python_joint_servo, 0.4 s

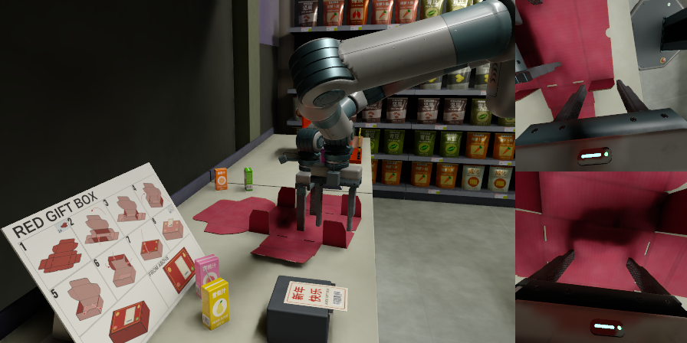R joints 68 10 -105 76 -108 68 -107, 587 -1 15, 0 0 -100, 0 -100 0, 127. L joints 78 31 -116 113 66 -65 0, 473 133 70, 0 0 -100, -100 0 0, 74. Torso joints 882. Base. Camera 258 1133 499, 39 -88 -27, -91 -40 -1
right.servo_j([1.189, 0.180, -1.829, 1.334, -1.890, 1.180, -1.871])
right.gripper.move(0.127)
left.servo_j([1.356, 0.533, -2.029, 1.966, 1.147, -1.143, 0.003])
left.gripper.move(0.074)
torso.move(0.882)
base.move(0.000, 0.000, 0.000)

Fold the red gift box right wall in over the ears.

right.servo_j([1.166, 0.168, -1.838, 1.292, -1.896, 1.159, -1.892])
right.gripper.move(0.128)
left.servo_j([1.389, 0.526, -2.001, 1.884, 1.235, -1.136, -0.102])
torso.move(0.881)
